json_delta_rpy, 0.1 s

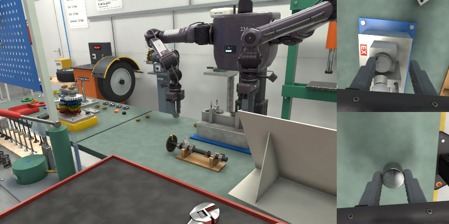R 280 -278 914, 0 1 -100, -100 1 0, 33. L 377 155 1021, 0 0 -100, 100 0 0, 51. Base. Camera 1321 495 1360, -74 -59 -32, -61 79 -5

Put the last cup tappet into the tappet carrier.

{"right": {"position": {"x": 6.7, "y": 18.6, "z": 11.0}, "grip": 0.00}, "left": {"position": {"x": 15.2, "y": 4.2, "z": 3.2}}}
